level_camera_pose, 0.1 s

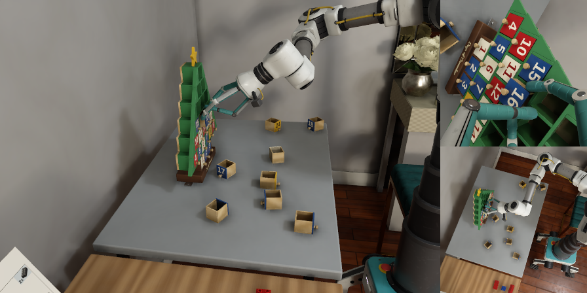R -56 454 1061, -75 64 16, -63 -77 12, 46, tips 0 30 179, 25 13 201, -27 13 202. Camera 653, -2 47 88, 100 5 0
R486613515425564516437423512046t500500500i500500500m500500500

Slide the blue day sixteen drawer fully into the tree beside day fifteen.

R486613515425564516437423512059i509505500m491505500
